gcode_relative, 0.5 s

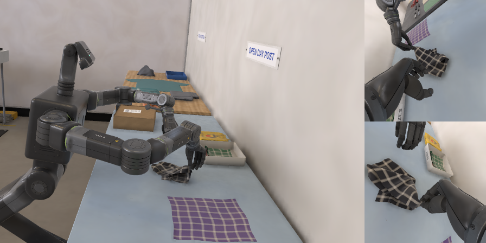R 589 -36 81, 0 0 -100, 47 88 0, 0, tips 12 42 124, 22 51 126, 4 49 125, -13 47 122, -27 49 110. L 494 183 97, 0 0 -100, -27 96 0, 44, tips 15 -17 125, 21 -76 125, 4 -76 125, -13 -77 122, -27 -79 109. Base. Camera 358 -1380 674, 12 95 -28, 99 -10 10

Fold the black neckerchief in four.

T1 G91 G1 X24.3 Y1.9 Z-3.8 A-0.2 B0.1 C16.2 S0.0
T2 G91 G1 X0.0 Y0.0 Z0.0 A0.0 B0.0 C0.0 S44.2
